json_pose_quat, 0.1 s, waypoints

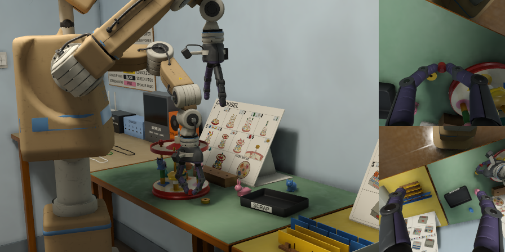R 389 -129 1160, 0 0 -100, 0 100 0, 126, tips 0 -74 146, 0 74 147. L 371 100 834, -1 0 -100, -67 74 1, 11, tips 0 14 146, 0 -14 146. Base. Camera -28 -1507 1356, 24 95 -18, 97 -25 -3
{"right": {"position": [0.389, -0.129, 1.160], "rotation": [0.001, 0.000, -1.000, 0.001], "gripper": 0.126, "thumb": [0.000, -0.074, 0.146], "index": [0.000, 0.074, 0.147]}, "left": {"position": [0.371, 0.100, 0.834], "rotation": [0.005, 0.361, -0.932, -0.003], "gripper": 0.011, "thumb": [0.000, 0.014, 0.146], "index": [0.000, -0.014, 0.146]}, "base": [0.000, 0.000, 0.000]}

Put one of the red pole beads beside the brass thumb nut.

{"left": {"position": [0.372, 0.101, 0.795], "rotation": [0.000, 0.349, -0.937, -0.002], "gripper": 0.000, "thumb": [0.000, 0.004, 0.141], "index": [0.000, 0.002, 0.139]}, "base": [0.001, 0.000, 0.000]}
